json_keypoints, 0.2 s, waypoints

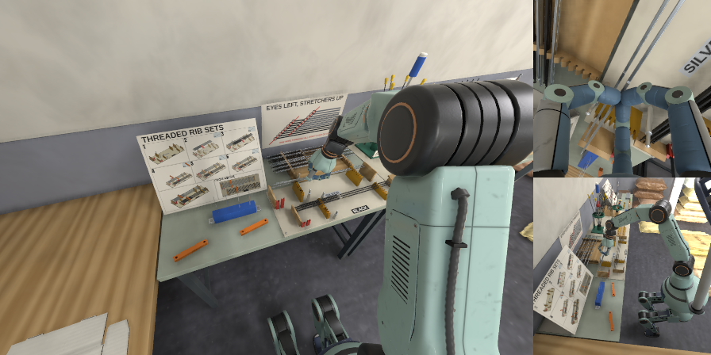R 525 -155 64, 22 13 -97, -98 6 -21, 1, tips 0 -11 132, 5 4 133, -7 5 133. Base. Head -18 45. Camera 86 185 586, 67 -22 -71, -31 -95 0
{"arm": {"points": [499.0, -170.6, 179.9, 535.3, -156.1, 65.9, 514.7, -154.8, 61.5], "thumb": [0.0, -10.7, 131.5], "index": [5.5, 3.8, 132.6], "middle": [-6.8, 4.5, 132.9]}, "base": [0.0, 0.0, 0.000], "head": [-0.314, 0.785]}

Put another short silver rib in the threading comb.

{"arm": {"points": [499.0, -173.4, 169.5, 534.9, -155.8, 55.8, 515.1, -154.5, 51.6], "thumb": [0.0, -8.5, 130.6], "index": [1.2, 0.6, 129.2], "middle": [-3.4, 1.6, 129.8]}, "head": [-0.313, 0.785]}
